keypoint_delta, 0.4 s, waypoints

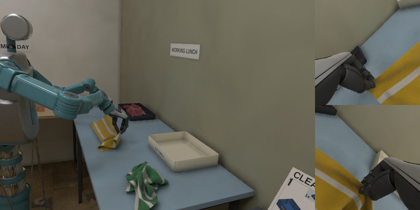R -173 468 1255, 6 100 2, 93 -7 37, 0, tips 16 33 124, 22 47 124, 7 47 125. L -316 468 1604, 6 100 2, -92 6 -39, 0, tips 14 -36 125, 20 -49 125, 5 -50 125. Base. Camera 551, 1 24 97, 100 -5 0

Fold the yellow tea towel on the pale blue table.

R535528534482500492482503492t501527490i497484492m498492496 L535528534477499491486502495t504471488i499518492m500508495 B500500500
